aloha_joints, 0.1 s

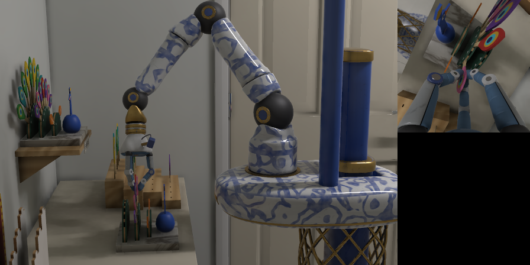R joints 44 34 39 119 -2 37 -8, 452 5 909, 1 34 -94, 100 0 1, 0, tips 0 -8 145, 4 4 145, -5 4 145. Torso joints 553. Base. Camera 385 1615 1394, -7 -98 -20, -100 7 -1
[0.771, 0.590, 0.688, 2.070, -0.029, 0.648, -0.140, 0.00, 0.000, -0.008, 0.145, 0.004, 0.004, 0.145, -0.005, 0.004, 0.145, 0.553, 0.000, 0.000, 0.000]

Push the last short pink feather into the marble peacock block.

[0.763, 0.596, 0.684, 2.069, -0.031, 0.641, -0.135, 0.30, 0.000, 0.020, 0.124, -0.028, -0.016, 0.111, 0.027, -0.016, 0.112, 0.552, 0.000, 0.000, 0.000]
